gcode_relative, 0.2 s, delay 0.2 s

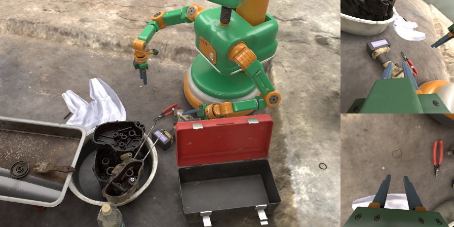R 353 -234 111, 0 4 -100, 13 99 4, 36. L 311 107 127, 54 -60 -59, -35 -80 49, 28. Camera 890 945 1459, -31 -53 -79, -85 52 -1

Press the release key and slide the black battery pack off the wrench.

T1 G91 G1 X7.4 Y20.4 Z-2.4 A2.8 B0.6 C-7.9 S22.8
T2 G91 G1 X12.4 Y4.3 Z-1.6 A5.3 B-2.2 C-1.0 S0.0
